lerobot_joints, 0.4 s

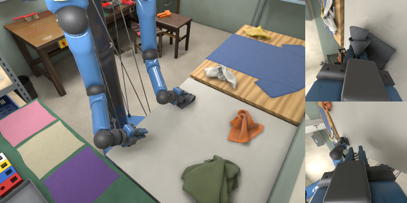R joints 35 -5 105 57 -112 -4, 391 -224 261, 21 80 -56, -14 -54 -83, 17. L joints -39 1 84 -53 -113 22, 380 180 189, 12 85 -52, -8 -52 -85, 18. Torso joints 720. Base. Camera 780 -615 1047, -44 53 -72, 79 61 -3
{"right_j1.pos": 35.5, "right_j2.pos": -5.3, "right_j3.pos": 104.8, "right_j4.pos": 57.3, "right_j5.pos": -112.3, "right_j6.pos": -3.7, "right_grip.pos": 18, "left_j1.pos": -39.4, "left_j2.pos": 0.5, "left_j3.pos": 84.2, "left_j4.pos": -52.5, "left_j5.pos": -113.2, "left_j6.pos": 22.1, "left_grip.pos": 19, "t1.pos": 720.5, "forward.pos": 0.0, "left.pos": 0.0, "turn_left.pos": 0.0}

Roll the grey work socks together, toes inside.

{"right_j1.pos": 35.5, "right_j2.pos": -5.3, "right_j3.pos": 104.8, "right_j4.pos": 57.3, "right_j5.pos": -112.3, "right_j6.pos": -3.7, "right_grip.pos": 18, "left_j1.pos": -41.2, "left_j2.pos": 2.0, "left_j3.pos": 82.7, "left_j4.pos": -51.2, "left_j5.pos": -114.9, "left_j6.pos": 23.8, "left_grip.pos": 19, "t1.pos": 720.5, "forward.pos": 0.0, "left.pos": 0.0, "turn_left.pos": 0.0}
